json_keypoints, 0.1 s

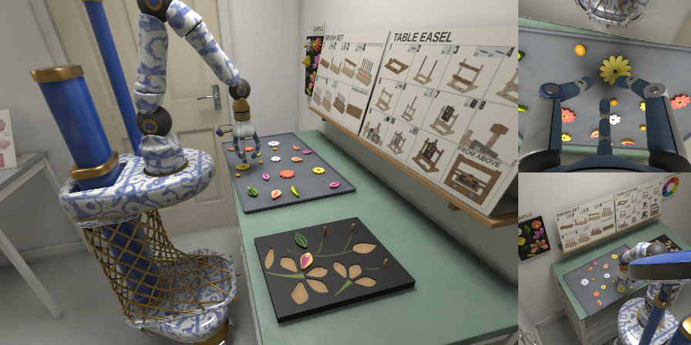R 357 1 62, 1 -1 -100, 35 94 -1, 39, tips 0 -27 146, 24 13 147, -23 14 146. Base. Camera 262 -858 470, 14 86 -49, 98 -19 -6
{"arm": {"points": [356.5, 2.3, 182.5, 347.2, -26.3, 62.7, 367.7, 28.5, 62.3], "thumb": [0.0, -27.4, 146.4], "index": [24.0, 13.4, 146.8], "middle": [-23.3, 13.6, 146.3]}, "base": [0.0, 0.0, 0.000]}

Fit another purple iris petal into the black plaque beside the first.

{"arm": {"points": [349.0, 62.6, 182.2, 336.7, 36.5, 62.2, 362.3, 89.2, 62.3], "index": [23.9, 13.3, 146.8], "middle": [-22.9, 13.7, 146.3]}}
